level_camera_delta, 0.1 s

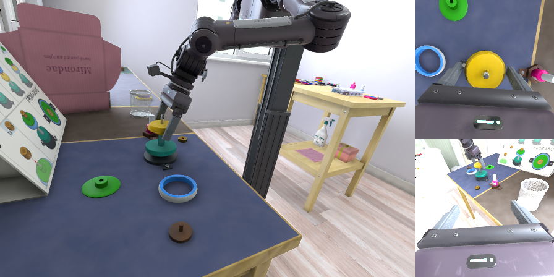R -65 150 1059, -12 34 -93, -99 7 15, 110. L -106 235 571, -32 94 -16, -45 0 89, 96. Base. Camera 1173, 5 40 92, 99 -12 0

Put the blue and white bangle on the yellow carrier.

R500500500500500500500 L500496500500500500500
